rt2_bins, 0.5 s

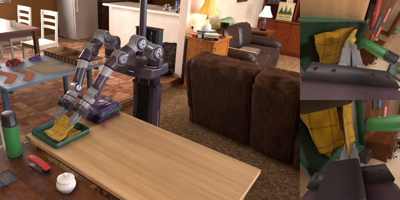R 690 -60 878, 74 7 -67, 67 -1 74, 7. L 690 60 883, 74 -8 -67, 67 -2 74, 7. Base. Camera 1645 1269 1711, -75 -52 -40, -58 81 5

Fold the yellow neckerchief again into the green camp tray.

0 117 128 113 126 140 128 244 116 129 112 128 139 128 237 128 128 128
